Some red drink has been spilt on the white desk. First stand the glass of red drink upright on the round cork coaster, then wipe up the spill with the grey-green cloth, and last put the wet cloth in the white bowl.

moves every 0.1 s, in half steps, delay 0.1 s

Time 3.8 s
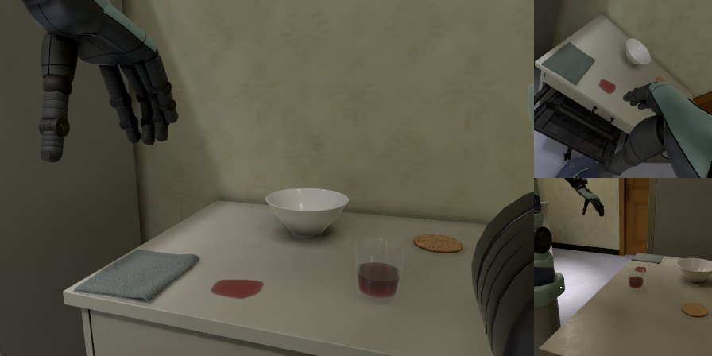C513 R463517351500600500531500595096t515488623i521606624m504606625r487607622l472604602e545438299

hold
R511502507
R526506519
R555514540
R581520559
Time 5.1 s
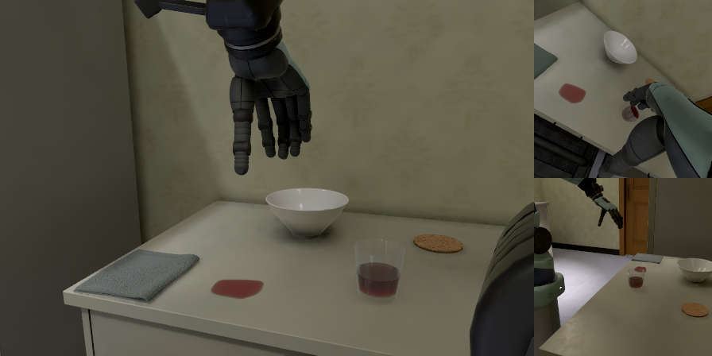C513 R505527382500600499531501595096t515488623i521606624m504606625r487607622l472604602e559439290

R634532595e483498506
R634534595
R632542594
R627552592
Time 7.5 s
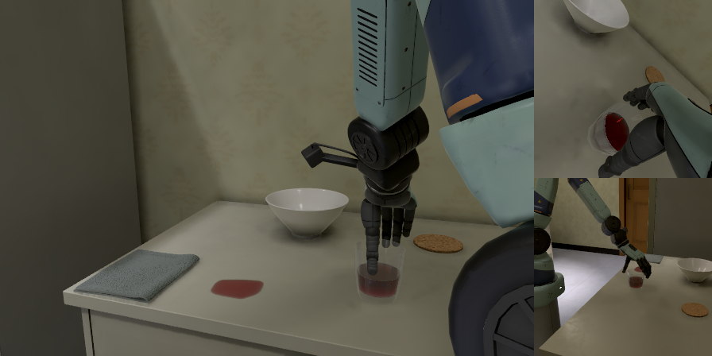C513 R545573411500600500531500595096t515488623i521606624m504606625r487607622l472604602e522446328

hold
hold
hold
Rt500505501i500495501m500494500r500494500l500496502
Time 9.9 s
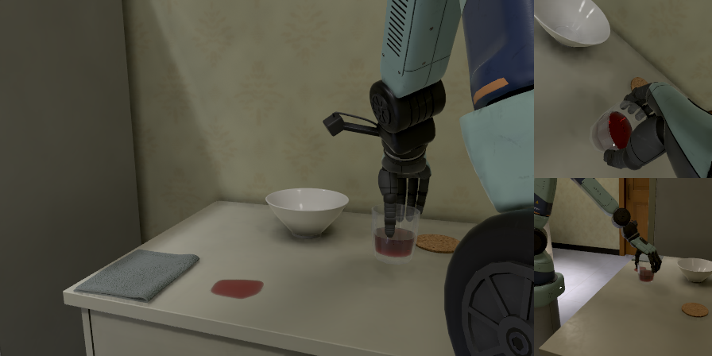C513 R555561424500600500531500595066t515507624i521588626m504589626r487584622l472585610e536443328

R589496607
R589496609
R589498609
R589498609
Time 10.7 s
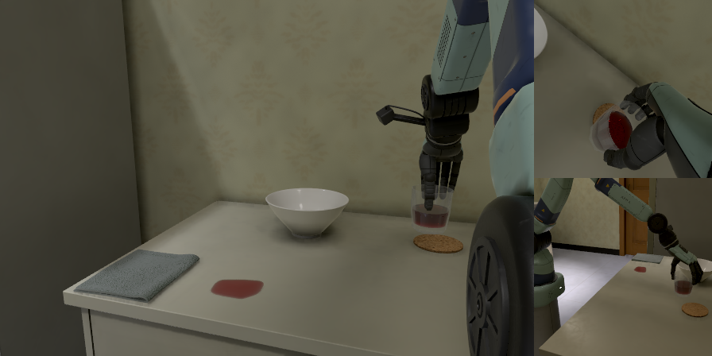C513 R584562461500600499531501595066t515507624i521587626m503589626r487584622l472585610e561458355

R542526552
R526530531
R512522515
hold
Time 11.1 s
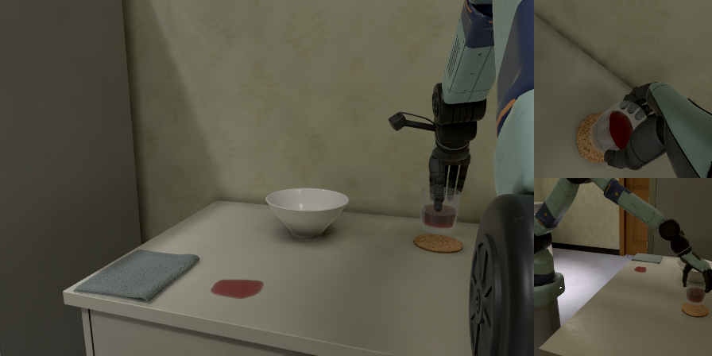C513 R589566467500600500531501595066t515507624i522587625m504589625r488584622l472585610e565464361

hold
hold
hold
R500510500
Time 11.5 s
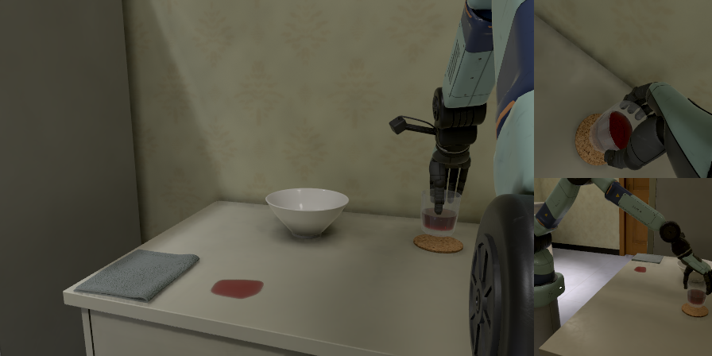C513 R590567468500600500531500595066t515507624i522587625m504589625r488584622l472585610e565464362

R502520500
R502526500
R502522500
R500518500
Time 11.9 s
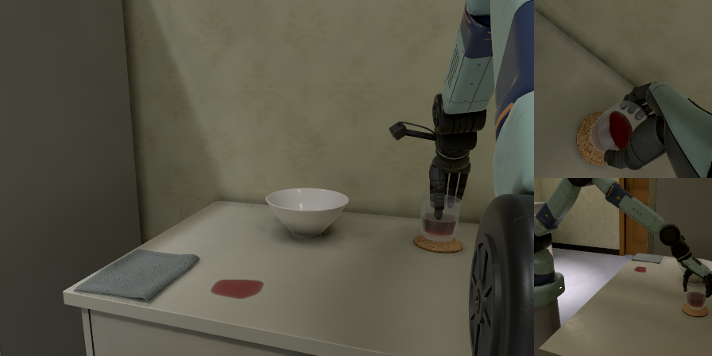C513 R590570468500600500531500595066t515507624i522587625m504589625r488584622l472585610e566466363

R500514500
R500510500
hold
Rt501521498i499488500
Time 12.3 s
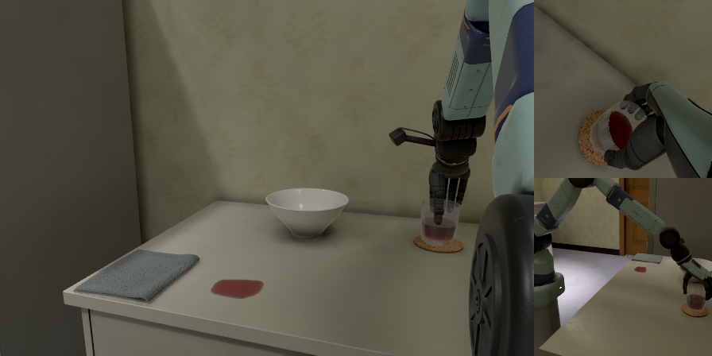C513 R590572468500600500531500595066t515507624i522587625m504589625r488584622l472585610e566466364

hold
hold
Rt500511500i499494500m500496500r500499500
Rt499500500i500500499m500499500r500501500
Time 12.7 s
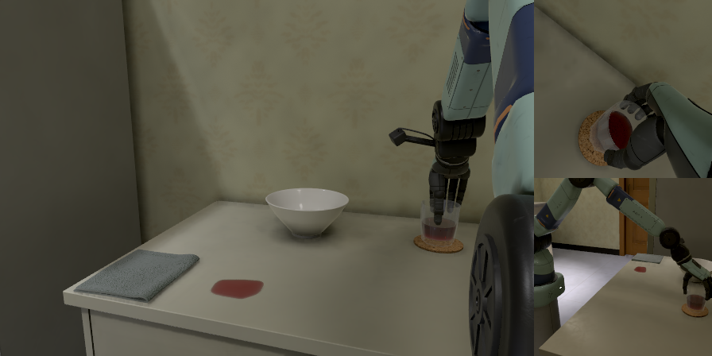C513 R590572468500600500531500595066t515507624i521588625m504589625r488584622l472585610e566467364

Rt500498500i500502500m500502500r500502500l500502500
Rt500496500i500504500m500504500r500504500
Rt500489500i500510500m500511500r500514500l500508498
R500496500t500484499i500511501m500515500r500516500l500513495
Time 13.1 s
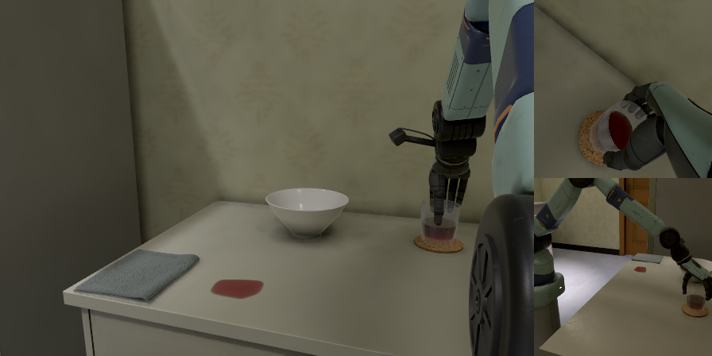C513 R590572468500600500531500595077t515501625i521593625m504594626r488590622l472588609e566467364

R500478500t500488499m500510500l500514494
R500454500t500495499i500505500r500507499l500510496
R498424498
R494404499
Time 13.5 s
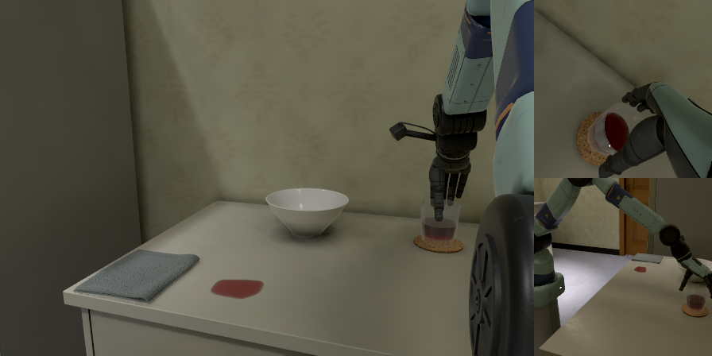C513 R590566468500600500531500595096t515490624i522603625m504604626r488603622l472602603e565464361

R475404495i499501500r500501500
R452418489
R415448480
R384472473
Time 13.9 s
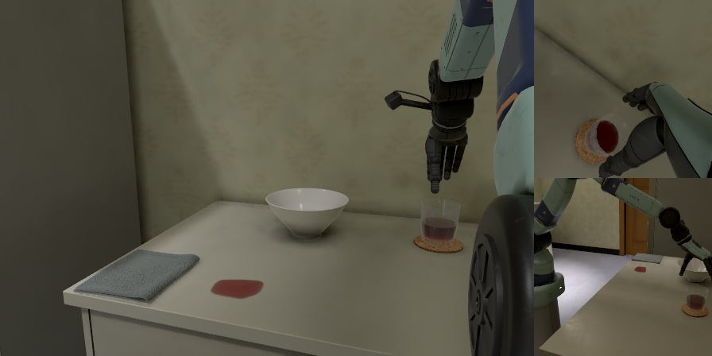C513 R584553466500600500532500595096t515490624i521604625m504604626r488604621l472601604e560458355

R355490468
R341498464
R332502461500498500500
R328502459
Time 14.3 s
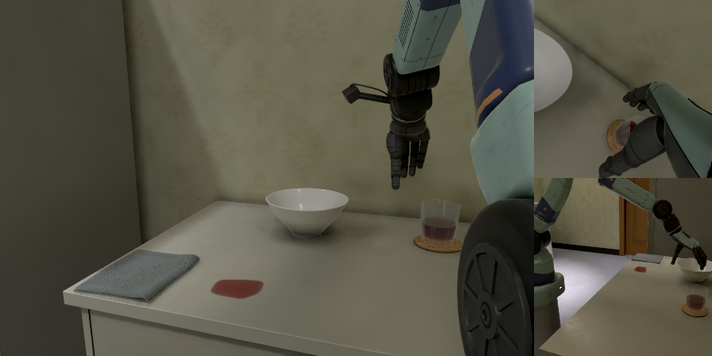C513 R559552461500600500531500595096t515490624i521604625m504604626r488604621l472601604e546453350

R328504459
R326502460
R328504459
R326502460
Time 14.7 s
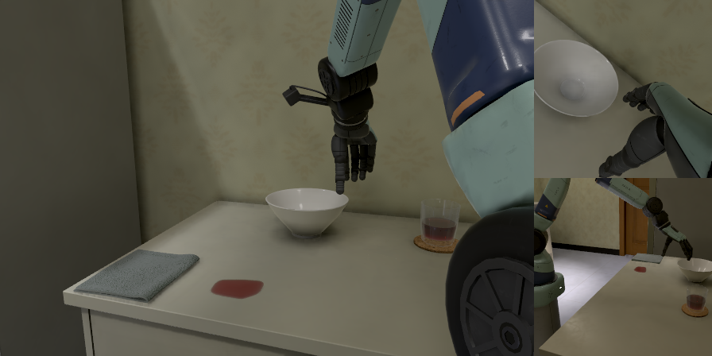C513 R532552454500600500531500595096t515490624i521604625m504604626r488604621l472601604e530451345

R328502461500498500500
R328504459
R328504459
R326504460
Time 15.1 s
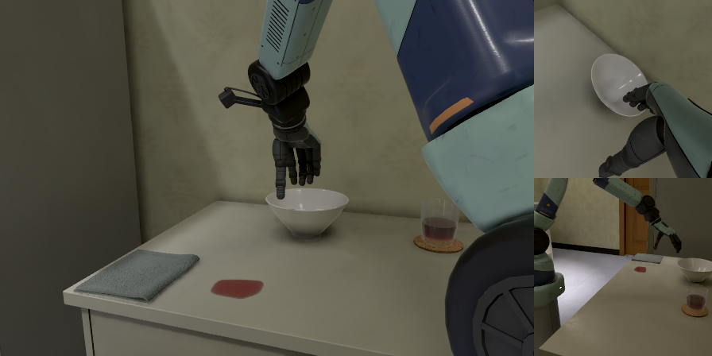C513 R504553447500600500530500595096t515490624i521604625m504604626r488604621l472601604e517452339

R326502460
R326502460
R326504460500498500500
R326504460
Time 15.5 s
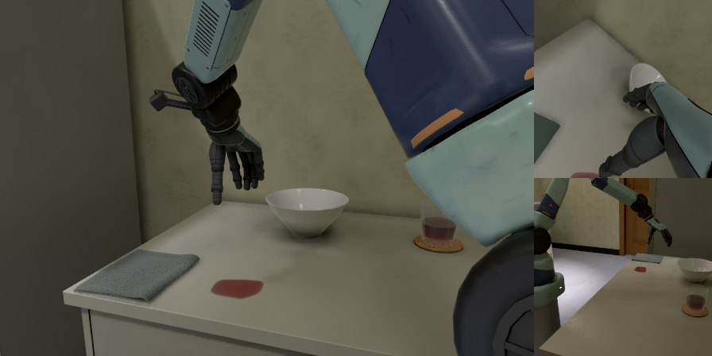C513 R476553441500600500530500595096t515490624i521604625m504604626r488604621l472601604e505456336

R328512461
R335524463
R355544466
R384562471
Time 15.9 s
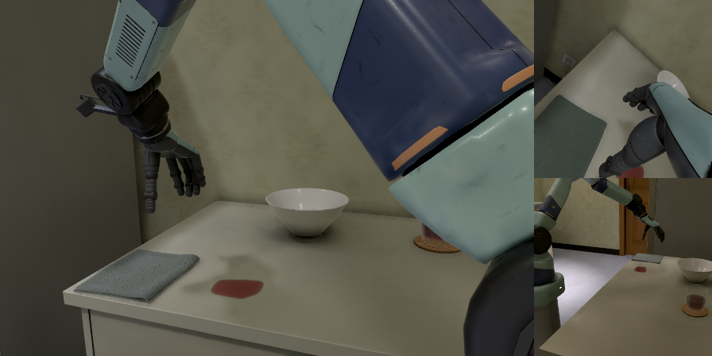C513 R450556434500600500529500596096t515490624i521604625m504604626r488604621l472601604e493463335

R423566481
R456560489
R481540496
R494522499
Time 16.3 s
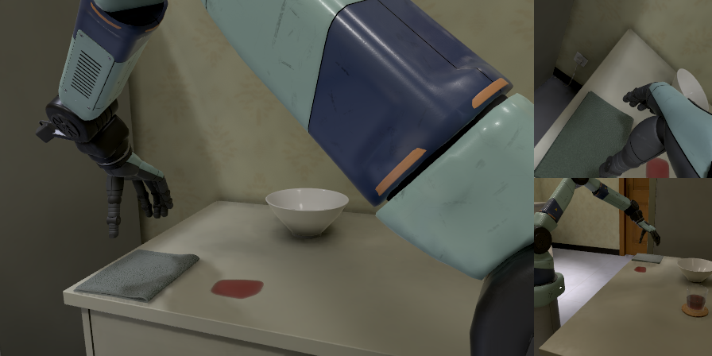C513 R440566432500600500529500596096t515490624i521604625m504604626r488604621l472601604e485470336

hold
hold
hold
hold
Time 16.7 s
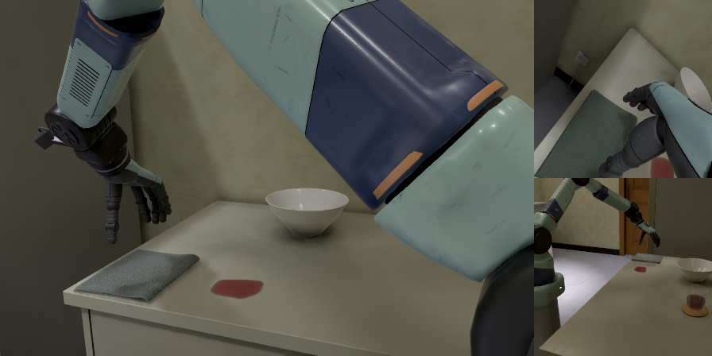C513 R439567432500600500529500596096t515490624i521604625m504604626r488604621l472601604e485471336

R500522500t500507501i500493501m500496500r500495500l500497502
R500546500
R500572500m500496500r500495500
R500584500m500496500r500497500
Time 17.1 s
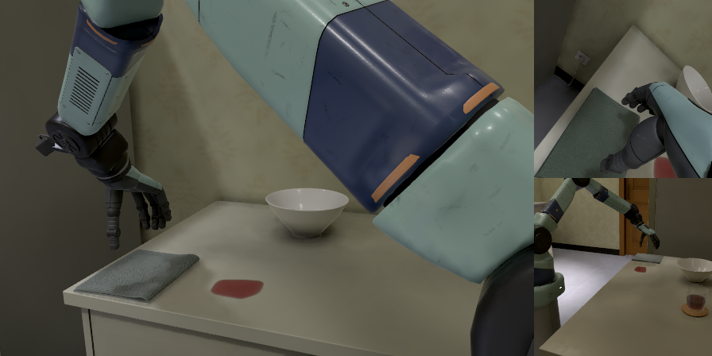C513 R439572432500600500529500596087t515496625i521597626m504601626r488599621l472598606e483473337

R500578500t500505501i500499500m500499500
R500562500t500499500i500500499m500498500
R500546500t500507501i500498500
R500536500t500498500i500501500m500501500
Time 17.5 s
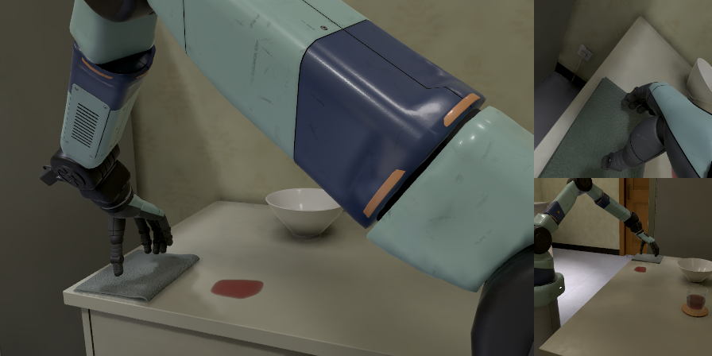C513 R439583432500600500529500596083t515499625i521596625m504598626r488598621l472598606e479479339

R500524500t500498499m500499500
R498512500t500496499
Rt500498500r500496500l500498501
Rt500507501i500495500m500497500r500494500l500495502
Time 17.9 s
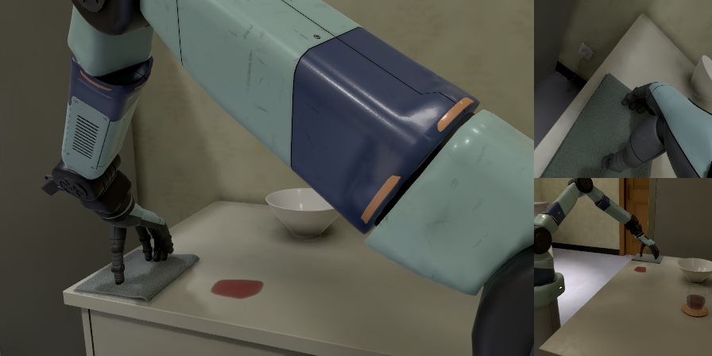C513 R439586432500600501529499596083t515499625i520596626m504597625r488597621l472598606e479480339

R500506498t501513501i500493500m500496500
hold
Rt501508500r500498500l500498501
Rt500503500m500497500r500497500l500497501
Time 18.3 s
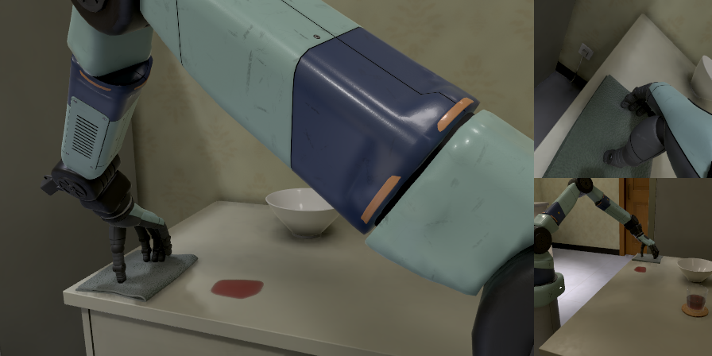C513 R439586432500600500529500596070t515507626i520590626m504594625r488592621l472593608e479480339

Rt500500499r500496500
Rt500499499l500497501
Rt500508499i500495500m500496500r500497500
R500504498t501525498i500485500m500491500r500497500l500497500
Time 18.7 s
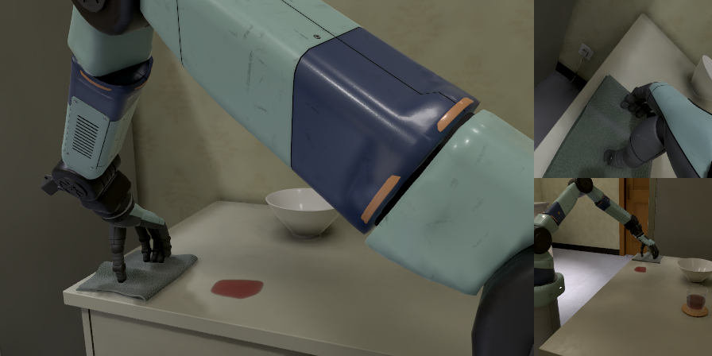C513 R439586432500600501529500596069t515507625i520589626m504592625r488588621l472589609e479480339

Rt503541492i500477498m500486499r500497500l500497500
Rt504541488i500475496m500483498r500493500l500494500
Rt503532486i500475494m500481497r500486500l500487500
Rt502519491i500480494m500483498r500484500l500484500
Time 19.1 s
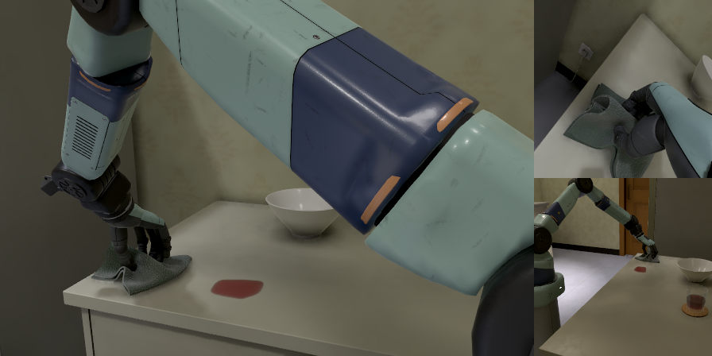C513 R439586432500600501529499596008t517547616i521568624m504573623r488579621l472581609e478480339

Ri500481494m500487498r500486500l500487500
Rt502515493i499480494m500490499r500490500l500491500
Rt502516492i499479493m500490498r500493500l500494500
Rt502518491i499478493m501490498r500495500l500495500
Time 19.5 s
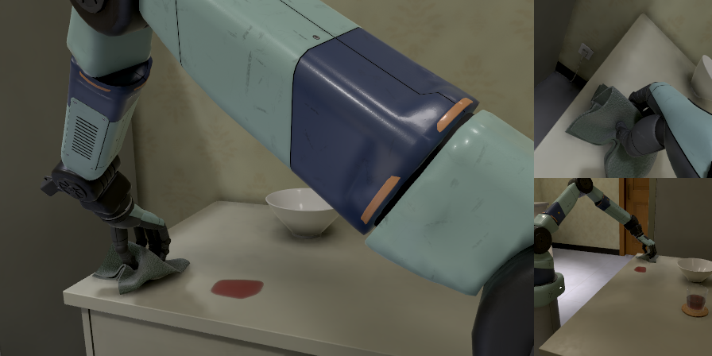C513 R439586432500600501529499596002t517547617i520566625m504565624r488564622l472567609e478480339

Rt502519490i500477492m501490497r500496500l500496500
Rt502520489i500476491m501489496r500496500l500496500
Rt502521488i499476491l500497500
Rt502521488i498476491m500489496r500497500l500497500
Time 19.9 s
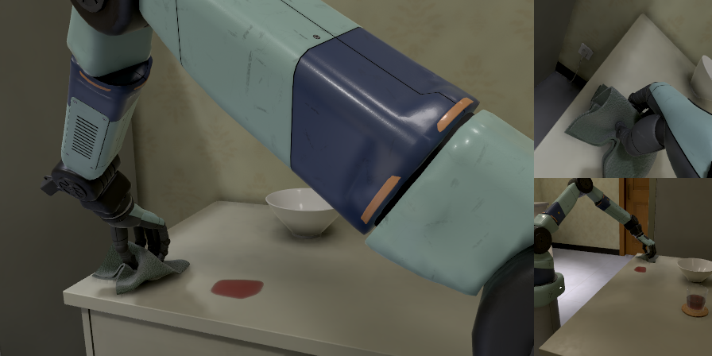C513 R439586432500600501529499596001t518547618i521565625m504563624r488560622l472562609e478480339

Ri499475491m500489496
Rt503522487m500488496r500498500
Rt503523487i501474490r500498500l500498500
R500496500t502524487m501489496
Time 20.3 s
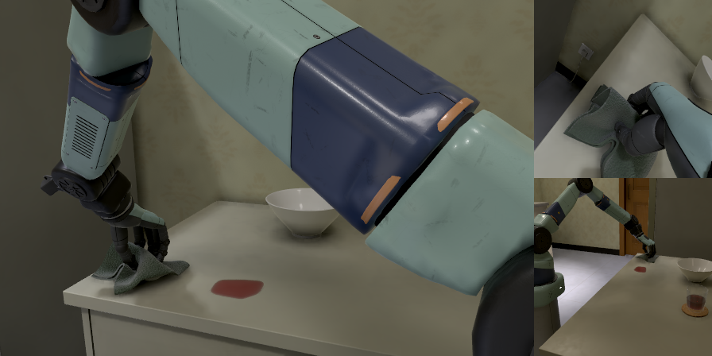C513 R439586432500600501529499596000t519547619i524563626m503560624r488557622l472559609e478480339

R500484500t501525486m501490496r500498500
R500466500t499526485i491476490m501491496r500498500l501498500
R500448500t499526485m501491497r500497500l501498500e524470499
R507434495i489475490l500498500
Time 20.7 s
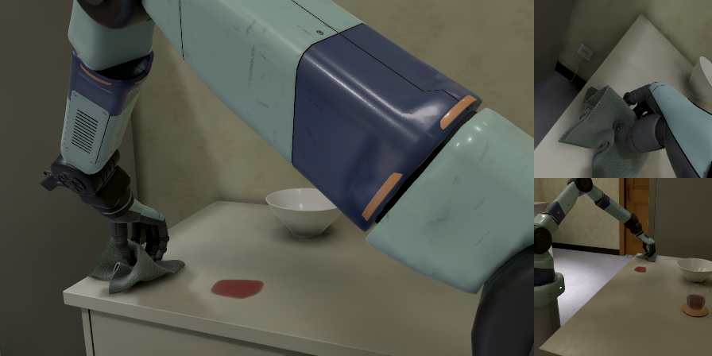C513 R439582432500600500529500596000t521548619i529562626m504555623r488555622l473557609e480478339

R521430488t500526484i490474489l500498500
R549440470i491473489m500492497r500498500l500498500
R577458453t501527484l500498500
R605478434i492472488m500492496
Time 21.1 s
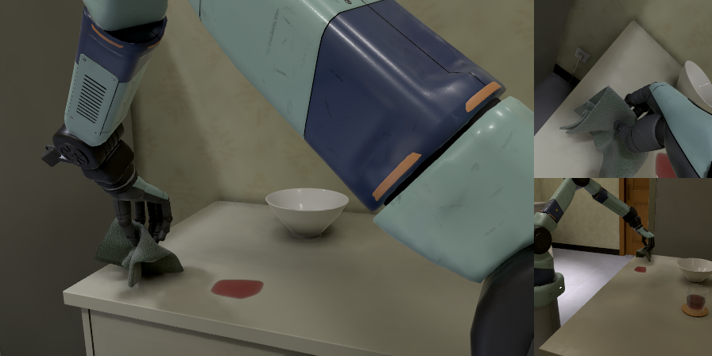C513 R446572428500600501529499596000t519549620i524563627m504554623r488552622l472555609e486468335

R624490423i495471487m501492496r500499500l500499500
R628496421498500500500t502527483i496470487m501491496r500499500l500499500
R620498426l500499500
R598500438
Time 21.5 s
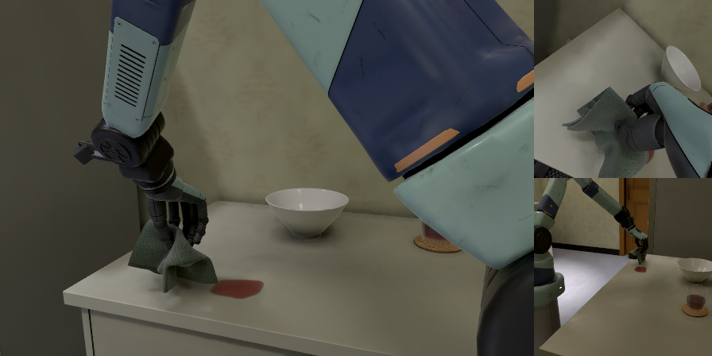C513 R465570416500600500529500596000t518549620i523563627m503554624r488551622l472553609e495457325

R571502454i497469487r500499500
R543502473t503528483
Rl500499500
R507500495t503528482m501490496
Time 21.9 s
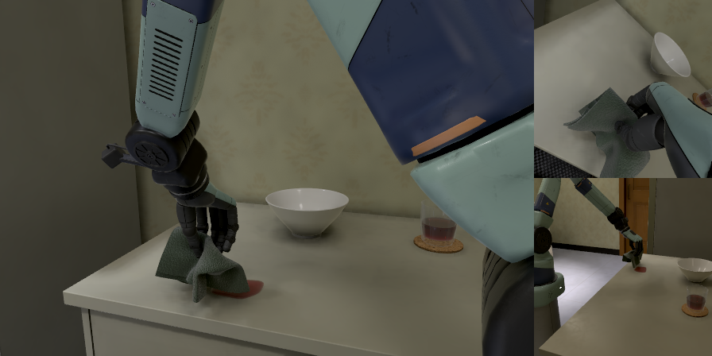C513 R474571411500600500529500596000t518549620i522563627m503554624r488551622l472553609e499453321

Rt503528482i498468486r500499500
hold
Rt503529482i498468486l500499500
hold
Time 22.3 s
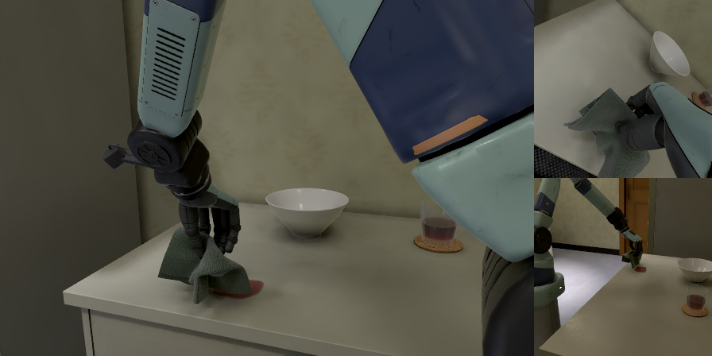C513 R475571410500600500529500596000t517549621i521563627m502554624r488550622l472552609e500453320

hold
hold
R500522500
R500544500t503529481
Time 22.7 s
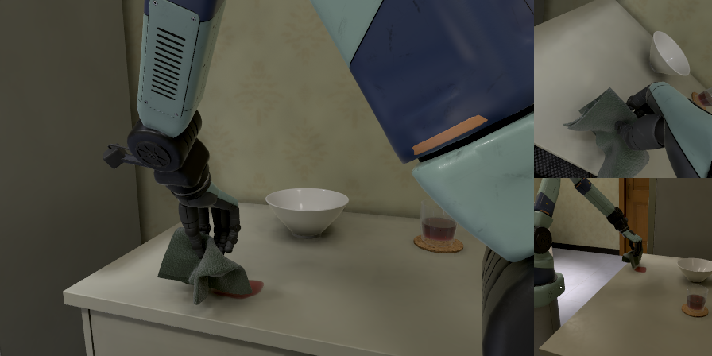C513 R475571410500600500529500596000t517549621i522563628m502554624r488550622l472551609e499453321

R500566500
R500572500
R502566502
R503552508
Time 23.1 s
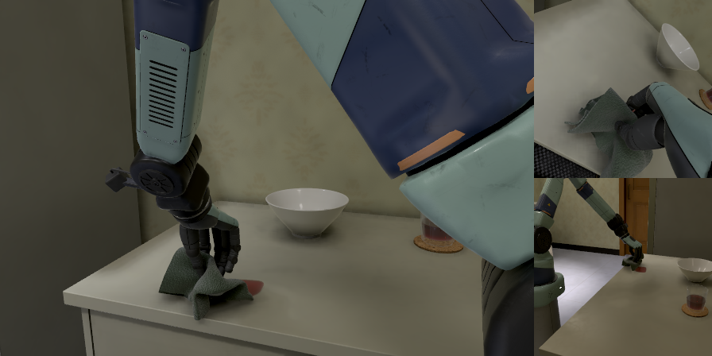C513 R475582410500600500529500596000t517549621i522563628m502554624r488550622l472551609e492459323

R507534523
R513518543
R521512558
R524510568
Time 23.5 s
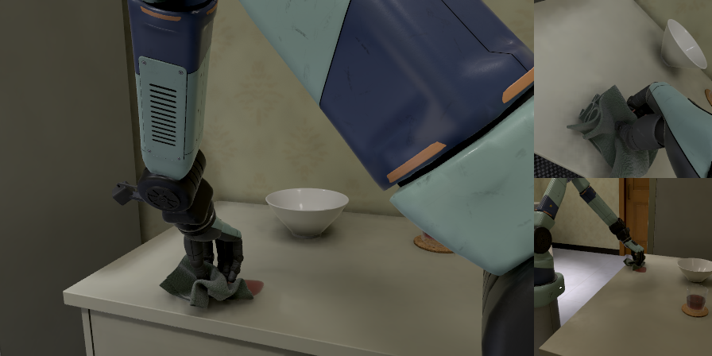C513 R476585416500600500529500596000t517549621i522564628m502554624r488549622l472551609e490462328

R527510573
R527510575
R527510575
R530510571
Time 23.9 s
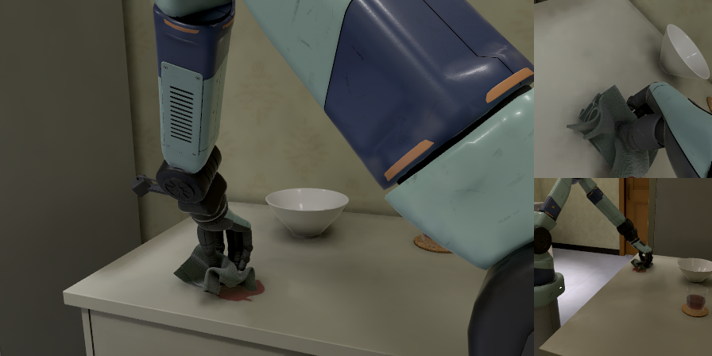C513 R479585426500600500529500596000t517549621i522564628m502554624r488549622l472551609e492463334

R539510556
R548510537
R544510501
R535510472
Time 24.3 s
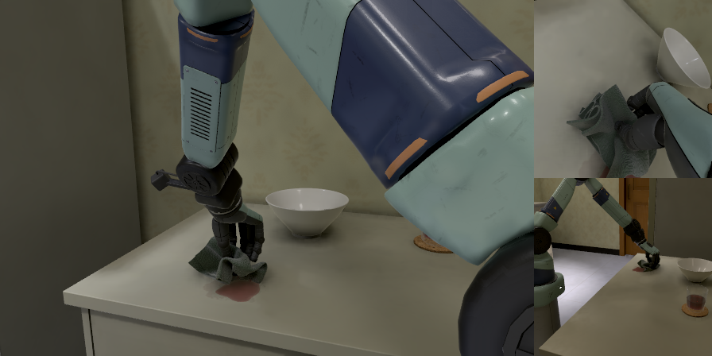C513 R485585434499600500529500596000t518549621i522564628m502554624r488549622l472551609e496465342

R514510446t503529481
R498510432
R485510423
R481510420
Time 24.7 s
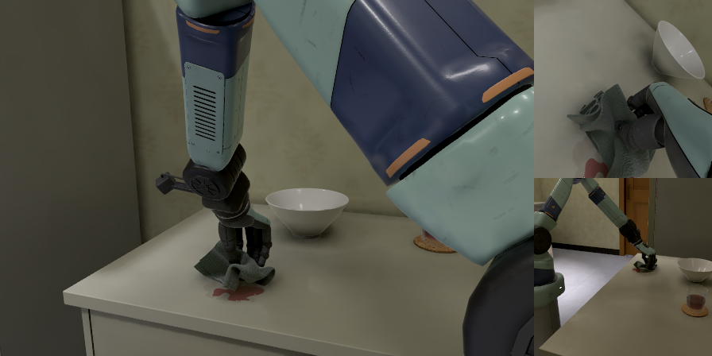C513 R486585426499600501529500596000t518550621i522564628m502554624r488550622l472551609e494462335

R477510420
R479510420
R489510425
R504510433
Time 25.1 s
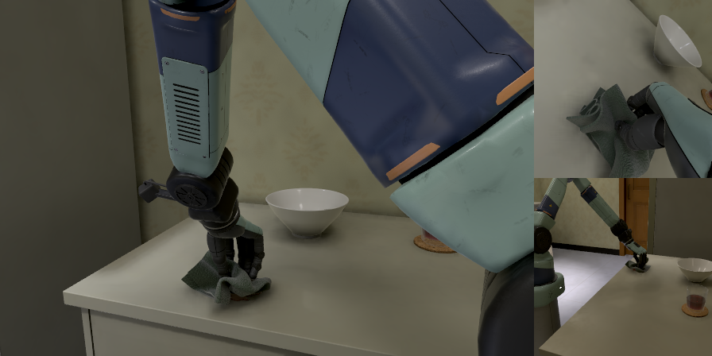C513 R484585415500600501529500596000t518550621i522564628m502554624r488550622l472551609e491461328

R525510457
R541510487
R544510519e513500529
R541510546e518506550
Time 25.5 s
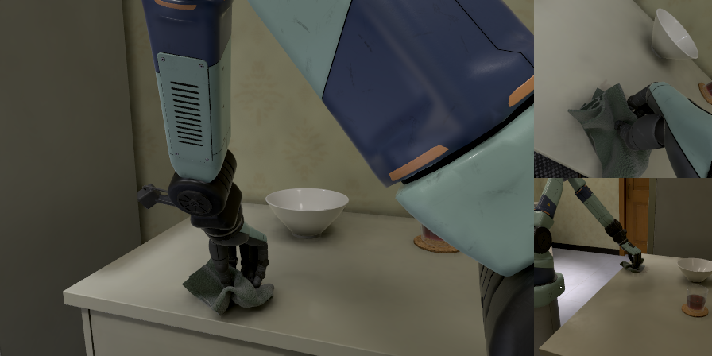C513 R488585410499600500529500596000t518549621i522564628m502554624r488550622l472551609e491459323

R536510564
R531508573
R527508575
R527508575
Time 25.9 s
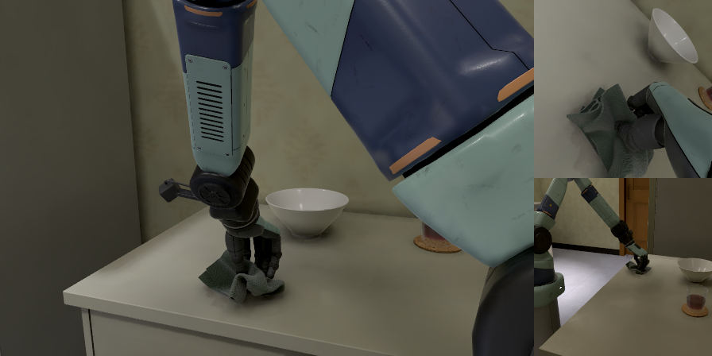C513 R492585420500600500529500596000t518549621i522564628m502554624r488550622l472551609e495460332

R524506572
R524502566
R518480548
R512454531
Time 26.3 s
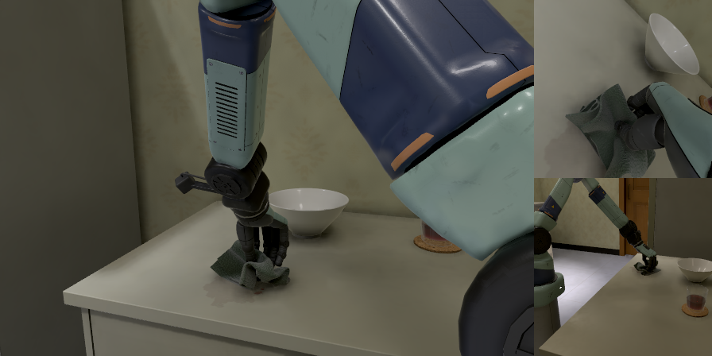C513 R496584431500600499529501596000t518549621i522564628m502554624r488550622l472551609e500461340

R509420525
R511392529
R517374542
R524370552
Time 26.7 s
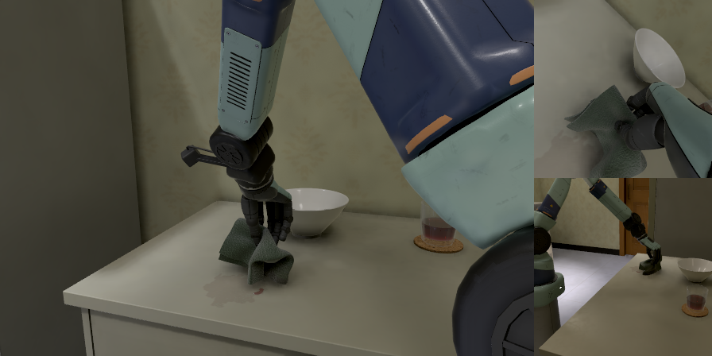C513 R497570435500600500529500596000t518549621i522564628m502554624r488550622l472551609e510455339

R524384552
R521408544
R513442529
R508470515
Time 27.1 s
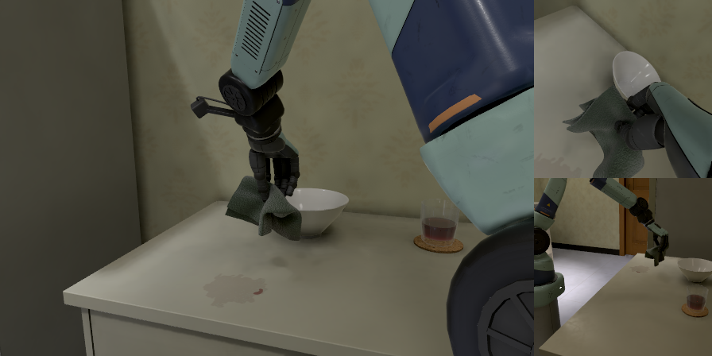C513 R501554443500600500529500596000t518549621i522564628m502554624r488550622l472551609e519451338

hold
hold
hold
hold
